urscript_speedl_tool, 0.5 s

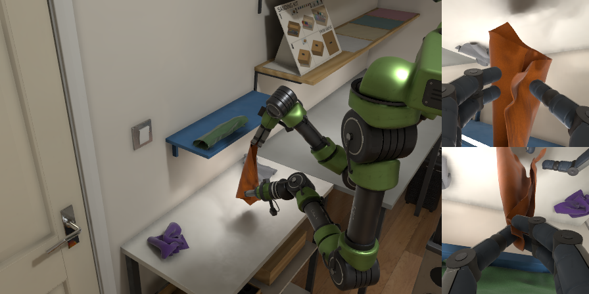R 139 750 1348, -35 92 17, -30 6 -95, 0, tips 0 -5 146, 12 5 147, -12 7 147. L 141 928 1295, -24 57 78, -95 1 -30, 30, tips 0 24 145, 12 -23 146, -12 -23 147. Camera 1093, 1 50 87, 100 -1 0

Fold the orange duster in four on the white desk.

speedl(in_tool([0.000, 0.000, 0.000, 0.00, 0.00, 0.00]), a=5) # right
rq_move(255) # right
set_thumb([0.000, 0.000, 0.000]) # right
set_index([0.000, 0.000, 0.000]) # right
set_middle([0.000, 0.000, 0.000]) # right
speedl(in_tool([0.000, 0.000, 0.000, 0.00, 0.00, 0.00]), a=5) # left
rq_move(225) # left
set_thumb([0.000, -0.014, 0.001]) # left
set_index([0.000, 0.019, 0.000]) # left
set_middle([0.000, 0.018, 0.000]) # left
